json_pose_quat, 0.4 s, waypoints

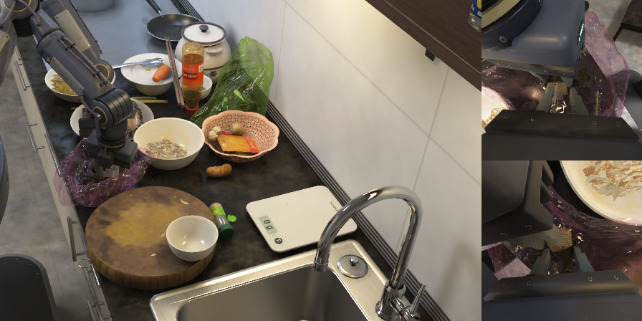R 400 -203 23, -4 14 -99, 78 -61 -12, 47. L 402 -166 31, -12 -59 -80, -86 46 -21, 31. Camera 130 -1452 1079, 35 71 -62, 91 -40 6
{"right": {"position": [0.400, -0.203, 0.023], "rotation": [0.074, -0.898, -0.433, -0.013], "gripper": 0.047}, "left": {"position": [0.402, -0.166, 0.031], "rotation": [0.203, 0.461, -0.830, 0.240], "gripper": 0.031}}

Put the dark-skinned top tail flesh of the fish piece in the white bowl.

{"right": {"position": [0.399, -0.203, 0.022], "rotation": [0.072, -0.900, -0.429, -0.013]}}
